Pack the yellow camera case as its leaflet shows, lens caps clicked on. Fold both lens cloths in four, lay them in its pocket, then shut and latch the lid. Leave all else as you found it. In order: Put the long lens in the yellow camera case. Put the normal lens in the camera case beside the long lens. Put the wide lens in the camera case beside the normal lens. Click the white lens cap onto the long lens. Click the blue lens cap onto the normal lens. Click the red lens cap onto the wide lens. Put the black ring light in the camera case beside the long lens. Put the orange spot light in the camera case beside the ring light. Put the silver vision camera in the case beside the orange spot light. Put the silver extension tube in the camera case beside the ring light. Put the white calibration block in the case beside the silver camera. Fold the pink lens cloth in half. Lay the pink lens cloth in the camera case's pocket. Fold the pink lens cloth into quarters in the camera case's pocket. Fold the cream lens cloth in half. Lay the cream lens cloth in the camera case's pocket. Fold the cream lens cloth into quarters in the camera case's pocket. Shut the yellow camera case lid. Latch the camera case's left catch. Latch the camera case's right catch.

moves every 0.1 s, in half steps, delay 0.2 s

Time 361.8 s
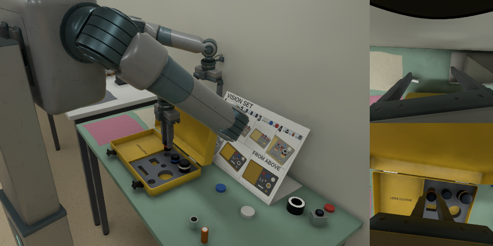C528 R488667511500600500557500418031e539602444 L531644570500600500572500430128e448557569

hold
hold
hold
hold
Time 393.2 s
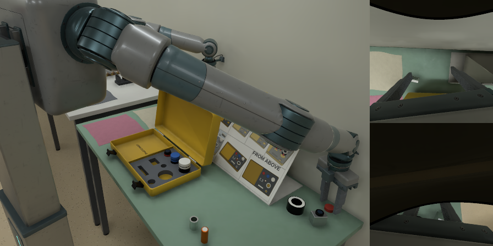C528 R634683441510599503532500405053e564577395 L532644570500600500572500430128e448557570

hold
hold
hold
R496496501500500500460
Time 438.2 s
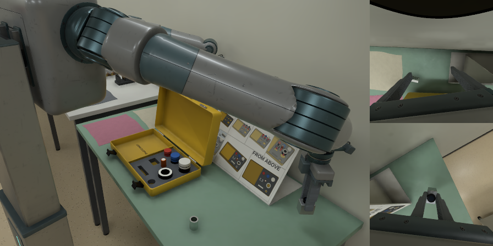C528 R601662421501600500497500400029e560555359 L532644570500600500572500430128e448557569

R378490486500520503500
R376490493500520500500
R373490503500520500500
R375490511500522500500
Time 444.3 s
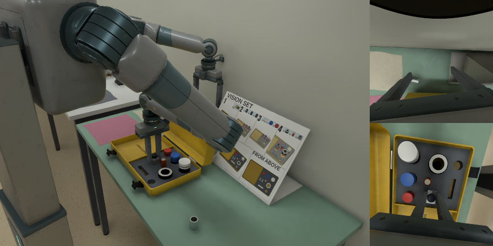C528 R475676498500600500418500443029e535609439 L532644570500600500572500430128e448557569

R499498498
hold
hold
hold
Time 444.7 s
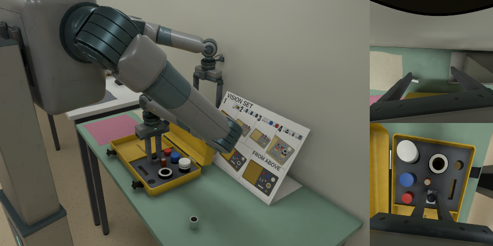C528 R475677498500600500418500443029e535609439 L531644570500600500572500430128e448557569

hold
hold
R499498498500500500511
hold
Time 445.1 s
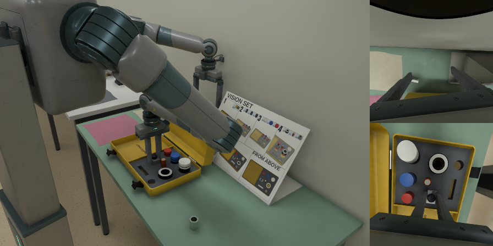C528 R475676498500600500418500443029e535609439 L532644570500600500572500430128e448557569

hold
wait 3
R497490500
R497478500
R497456500
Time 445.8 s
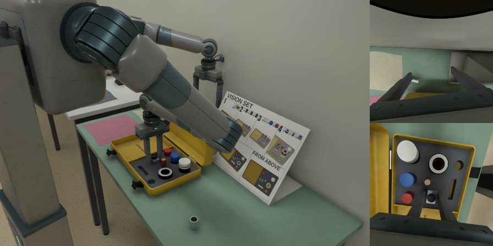C528 R475676498500600500418500443040e535609439 L532644570500600500572500430128e448557569

R500440497500498500500
R507436484500490500500
R518444468500482500500
R526462450500470500500
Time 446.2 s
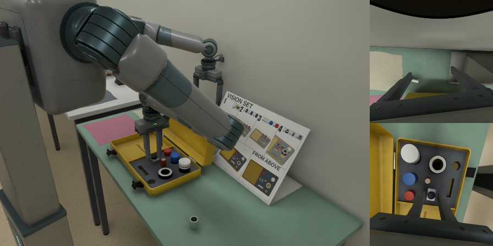C528 R475669498500600500419500442040e537607440 L531644570500600500572500430128e448557569

R534480437500464500500
R536492430500460500500
R537498428500458500503
R537498426498458501500
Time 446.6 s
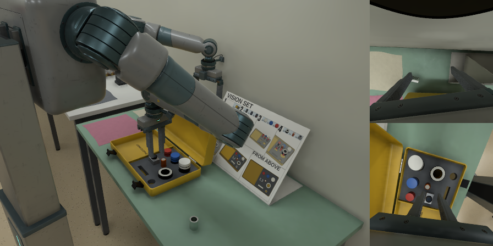C528 R479664491500600500428500431040e542603437 L532644570500600500572500430128e448557569

R539498427498456501500
R537498426497456500500
R539500427499456498500
R537500426500458500500
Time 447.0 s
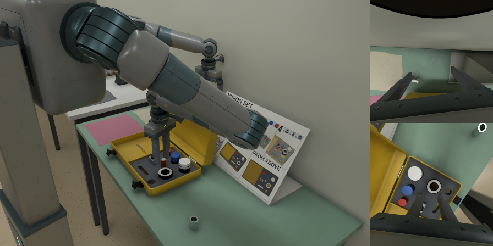C528 R486664479500600500446500416043e550598427 L532644570500600500572500430128e448557569

R539500427500458500500
R539500427500458500500
R536500427500456500503
R536500427500456500500
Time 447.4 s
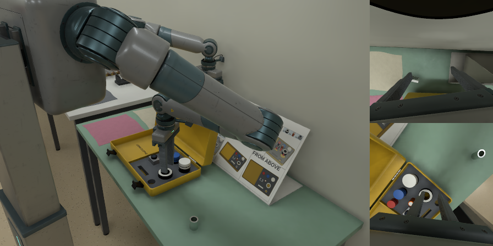C528 R493665467500600500469500405043e557590413 L532644570500600500572500430128e448557569

R534500428500456500500
R534500428498458501500
R534500428498458501500
R536502424499458498500
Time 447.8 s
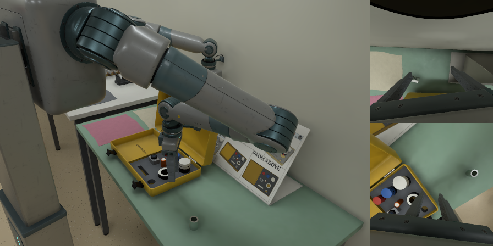C528 R499665456500600501493501400046e561583400 L532644570500600500572500430128e448557569

R537504421500458500500e513444417
R537504418500456500500e509442416
R537506416500456500503e506438412
R536506414500456500500
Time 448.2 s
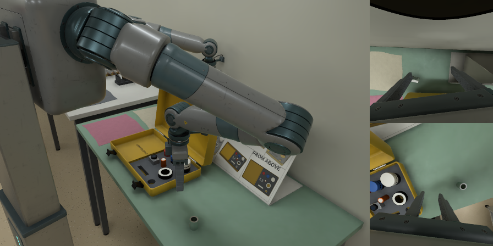C528 R505666444500600501516501401046e563575387 L532644570500600500572500430128e448557569

R533506414499458498500
R533506414499458498500
R530508416499458498500
R529516422500460500500
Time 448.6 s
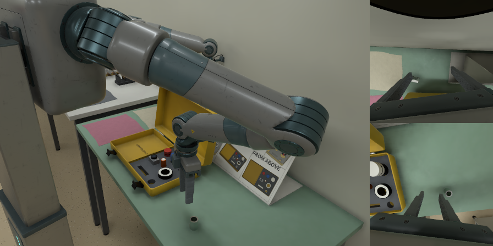C528 R510667432500600500536500407049e563568376 L532644570500600500572500430128e448557569

R527528432500464500500
R518546452500476500500
R510558471500486500500
R501556486
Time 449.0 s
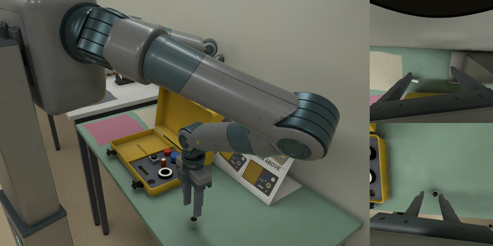C528 R515671420500600501556501417049e560561362 L532644570500600500572500430128e448557569

R499546496
hold
hold
R497504500
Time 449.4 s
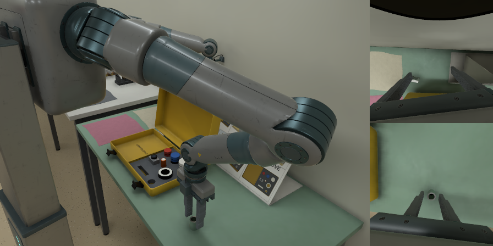C528 R516679418500600500558501418049e559564363 L532644570500600500572500430128e448557569

R497500500
hold
hold
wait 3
R496498501
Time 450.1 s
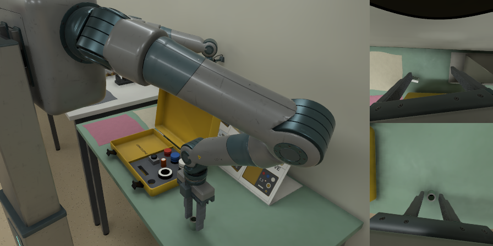C528 R516680418500600501558501418049e559564363 L532644570500600500572500430128e448557569

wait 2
R498498501499500498460
R498498501499500498460
R497498500500500500465
R497498500500500500500
hold
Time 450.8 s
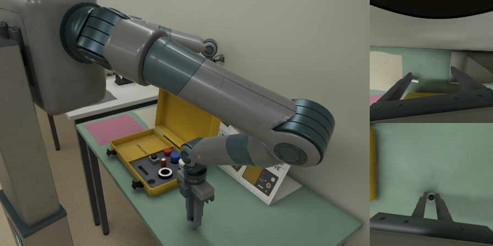C528 R516680418500600500558500418027e560565364 L532644570500600500572500430128e448557569

hold
R498490501
R498478501
R498460504
R496444508e507470497
R486432524e512478511
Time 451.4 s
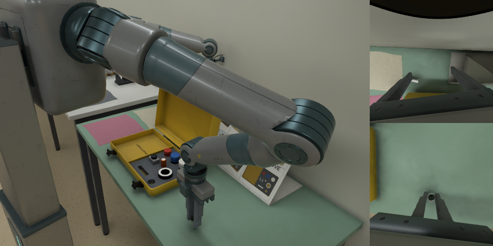C528 R516678418500600500558500418027e560563363 L532644570500600500572500430128e448557569

R472430541
R451446560
R437466575
R426484581
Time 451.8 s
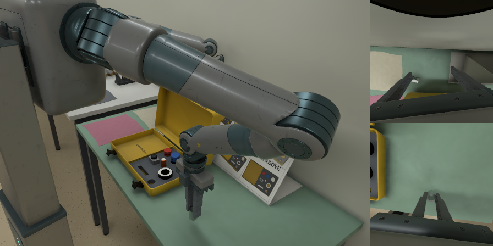C528 R514668422500600500558500418027e562562366 L532644570500600500572500430128e448557569

R425492585
R423496586e504570638
R423496586e497568642
R422498584
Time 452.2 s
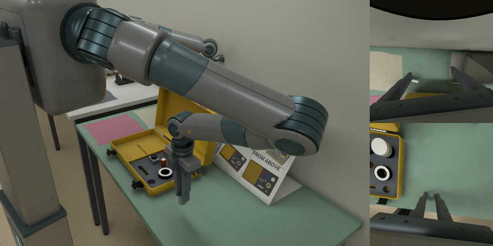C528 R503665435500600500558500418027e564573385 L532644570500600500572500430128e448557569

R422498584
R422496584
R422496584
R422496584
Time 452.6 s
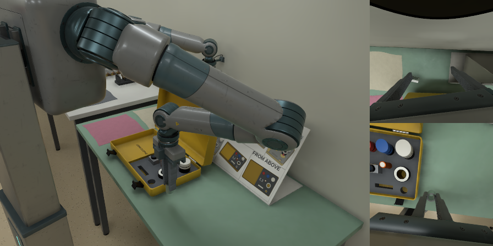C528 R493665446500600500558500418027e562581401 L532644570500600500572500430128e448557569

R425500582
R438512566
R454526548
R473532527
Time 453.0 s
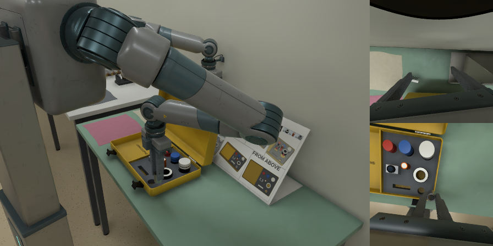C528 R480665461500600500558500418027e554592425 L532644570500600500572500430128e448557569

R484530513
R494520502
R497510500
hold
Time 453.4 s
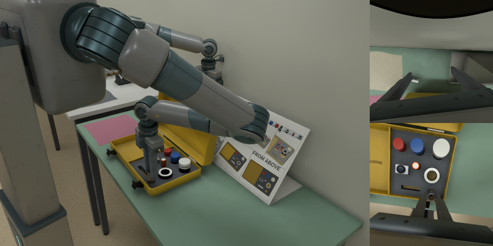C528 R476669466500600500558500418027e551595428 L532644570500600500572500430128e448557569

hold
hold
R497500500
R497502500
R497504500
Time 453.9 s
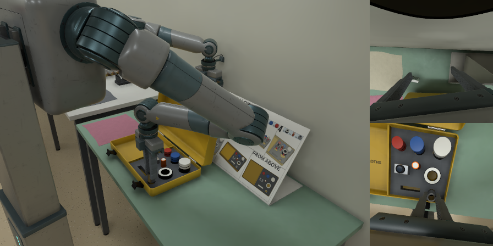C528 R476671466500600500558500418027e551596428 L532644570500600500572500430128e448557569

R497508500
R497510500
R497512500
R497512500
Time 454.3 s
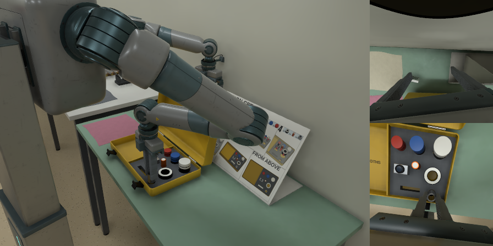C528 R476672466500600500558500418027e551596428 L532644570500600500572500430128e448557569

R499512498
R499512498
R499512498
R499514498
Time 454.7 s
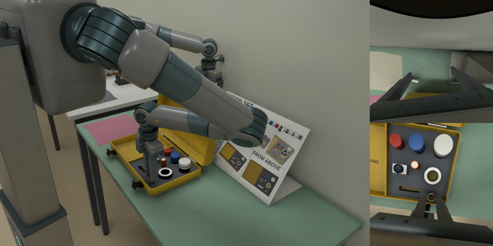C528 R476674466500600500558500418027e550597428 L532644570500600500572500430128e448557569

R497514500
R497512500
R497512500
R497512500
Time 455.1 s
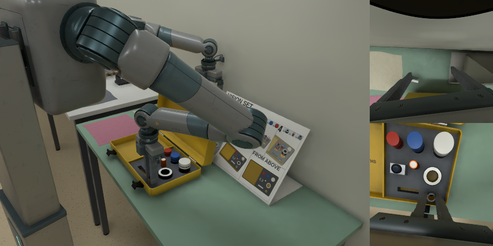C528 R476677466500600500558500418027e550598427 L532644570500600500572500430128e448557569

hold
R497498500
hold
hold
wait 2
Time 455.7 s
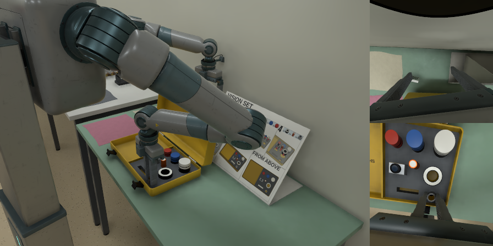C528 R476678466500600500558500418027e549598427 L532644570500600500572500430128e448557569

R499498498
R499498498500500500511
hold
hold
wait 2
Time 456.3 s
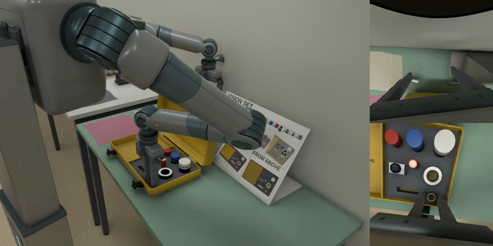C528 R476677466500600500558500418038e550598426 L532644570500600500572500430128e448557569

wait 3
R499500498
hold
hold
R499494498 L494498502500504500500
R499490498 L491500505500508497494
R499480498 L486502511502514496500
R497470500 L483504517502520493492
R497460500 L478504523501528492500
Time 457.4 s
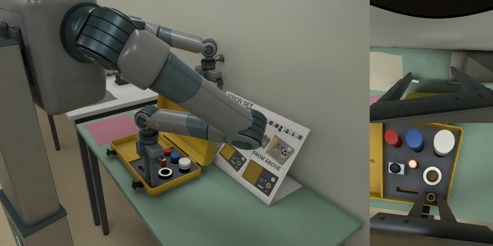C528 R476677465500600500558500418038e550598426 L531644570500600500570500429122e447557570

R499452498 L473506527502534490493
R503450495 L471506531502538490500
R508448491 L471506531501540489494
R517454483 L471506531501540489500
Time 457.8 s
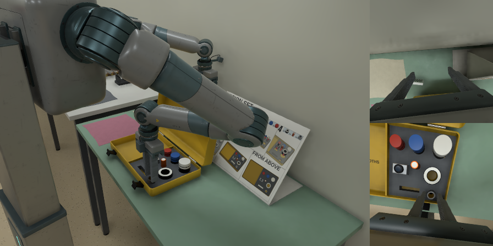C528 R476671465500600500558500418038e551595428 L528645574505600501559498419109e441558575

R528460477 L470506532501540489493
R534470472 L470508532503540487500
R539478468 L468508531503540487494e452506526
R539486466 L468508531503540487500e453504525
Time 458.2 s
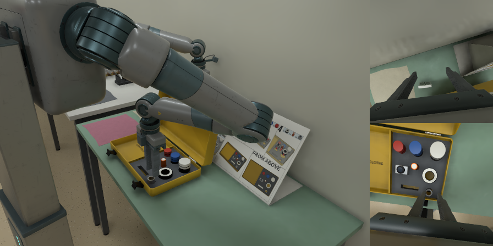C528 R479664463500600500558500418038e555591424 L524647579510599500540496408096e433559580

R542488466 L468506531504540489493
R542490466 L470506532504542489500
R542490466 L468508531503542487494
R543490465 L469510528501542489500
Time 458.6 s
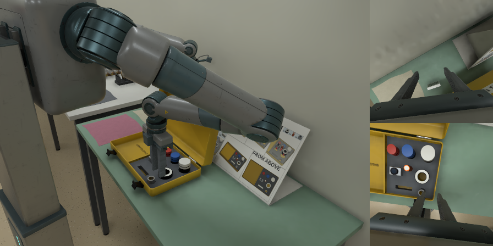C528 R485662459500600500558500418038e558587418 L520648584516599499521495402083e427559583

R543490465 L469510525501542489493
R543490465 L471510524501542489500
R543490465 L470512520503540487494
R543490465 L470514517503540487500
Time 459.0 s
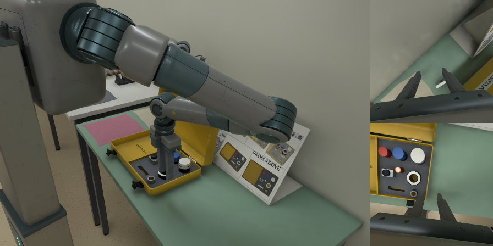C528 R492661454500600500558500418038e562581408 L515650588521598496498496400070e419561586

R541490464 L470514511503540487495
R541490464 L472514510501540489500
R542490466 L471516506498540488497
R543490465e509452438 L473518501496540488500e477518501
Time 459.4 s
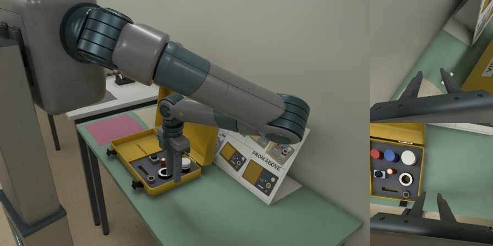C528 R499659448500600500558500418038e565575398 L511652591526596491476498403059e412563588

R543490465 L473518496493540488497
R543490465 L474520493490540488500
R542490466 L472520491490538488500
R542490466 L474522487490538488500
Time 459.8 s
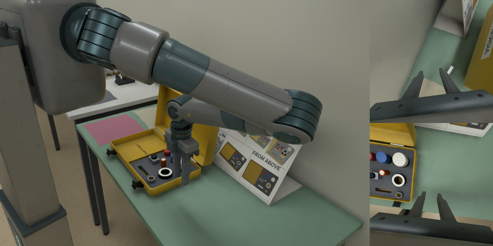C528 R506658442500600500558500418038e566567385 L507655592529594482453498412053e406567588

R542490466 L473524483490540488495
R542490466 L474524480488540489500
R542490466 L472524479488540489497
R542490466 L473526476488540489500
